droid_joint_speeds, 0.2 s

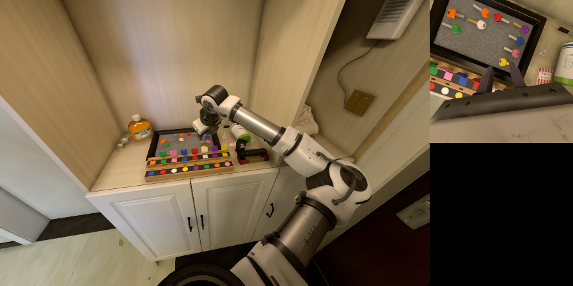R joints 70 97 -69 112 -90 81 12, 762 -78 105, 48 12 -87, 49 -86 15, 34. Torso joints 686. Base. Head -12 38. Camera 254 -18 457, 77 -17 -61, -21 -98 0

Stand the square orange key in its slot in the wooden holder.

[-0.53, 0.10, -0.18, -0.44, 0.15, 0.12, -0.60, 0.69, 0.000, 0.000, 0.000, 0.00, 0.00, 0.00]
